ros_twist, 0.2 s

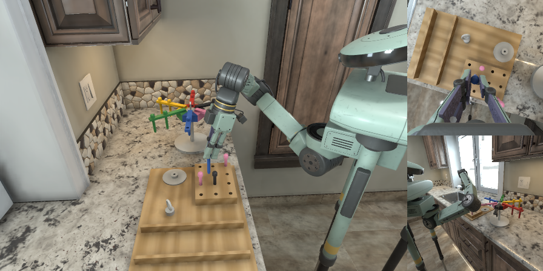R 513 284 191, 18 25 -95, 80 -60 -1, 16. Base. Camera 146 832 654, 49 -70 -52, -82 -57 -2

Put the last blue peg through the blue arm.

twist: {linear: {x: 0.146, y: -0.072, z: 0.170}, angular: {x: 0.02, y: -0.01, z: 0.00}}
gripper: {position: 0.012}
cmd_vel: {linear: {x: 0.000, y: 0.000}, angular: {z: 0.00}}
